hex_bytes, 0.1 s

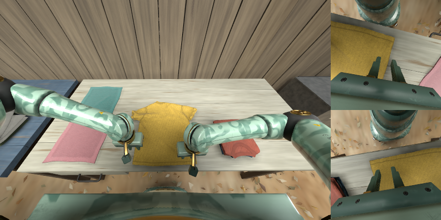R 100 526 144, -1 100 0, -100 -1 -7, 30. L -147 524 182, 1 100 2, -100 1 0, 29. Base. Head 0 52. Camera 1380, 0 79 61, 100 0 0

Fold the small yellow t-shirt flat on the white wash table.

7EF8487DF8017FF748BAA74C8507D9800800800BC3800800800800800
